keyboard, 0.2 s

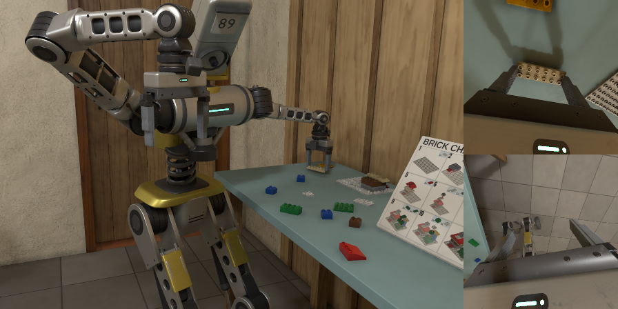R -103 153 803, 0 100 0, -74 0 -67, 110. L 374 465 1775, 0 100 0, 66 0 -75, 89. Base. Camera 497, 0 23 97, 100 -1 0

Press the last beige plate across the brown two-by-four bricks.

L> d20 r13 s33 e2 x10
